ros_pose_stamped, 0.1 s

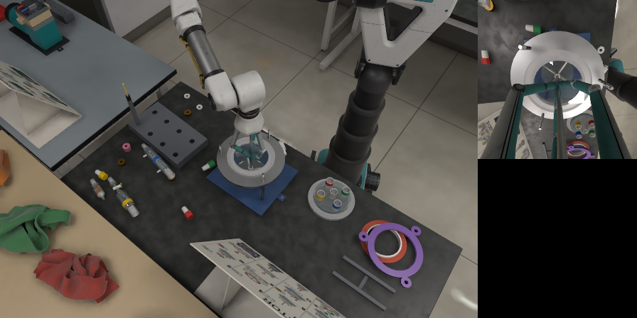R 321 -329 145, -1 2 -100, -54 84 2, 3, tips 0 -7 199, 7 4 199, -7 4 199. Base. Camera 988 -135 1130, -53 -19 -82, -30 95 -2
pose: {position: {x: 0.3214, y: -0.3294, z: 0.1446}, orientation: {x: 0.283, y: -0.959, z: -0.011, w: 0.001}}
gripper: {position: 0.0031}
thumb: {thumb_x: 0.0000, thumb_y: -0.0065, thumb_z: 0.1990}
index: {index_x: 0.0075, index_y: 0.0044, index_z: 0.1993}
middle: {middle_x: -0.0073, middle_y: 0.0045, middle_z: 0.1992}
base: {forward: 0.0000, left: 0.0000, turn_left: 0.000}

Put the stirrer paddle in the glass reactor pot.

pose: {position: {x: 0.3213, y: -0.3296, z: 0.1435}, orientation: {x: 0.283, y: -0.959, z: -0.011, w: 0.000}}
gripper: {position: 0.0000}
thumb: {thumb_x: 0.0000, thumb_y: 0.0002, thumb_z: 0.1965}
index: {index_x: -0.0047, index_y: -0.0007, index_z: 0.1943}
middle: {middle_x: 0.0035, middle_y: -0.0011, middle_z: 0.1951}
base: {forward: 0.0000, left: 0.0001, turn_left: 0.000}
